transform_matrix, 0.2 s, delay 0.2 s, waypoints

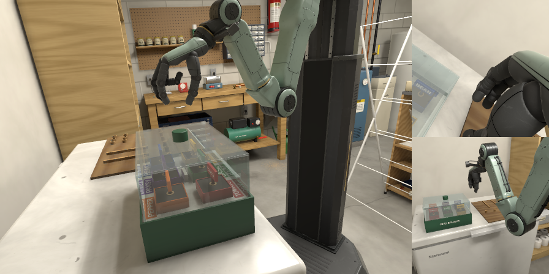R 551 -116 216, 15 -7 -99, 88 -45 16, 44, tips 20 24 149, 30 87 150, 8 88 150, -14 48 80. Base. Camera 915 393 297, -63 -71 -30, -73 68 -8
matrix: 0.454 0.879 0.147 0.551 0.891 -0.449 -0.066 -0.116 0.008 0.161 -0.987 0.216; gripper: 0.044; thumb: 0.020 0.024 0.149; index: 0.030 0.087 0.150; middle: 0.008 0.088 0.150; ring: -0.014 0.048 0.080
base: 0.000 0.000 0.000

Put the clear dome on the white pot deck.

matrix: 0.460 0.874 0.155 0.542 0.888 -0.453 -0.079 -0.129 0.001 0.174 -0.985 0.217
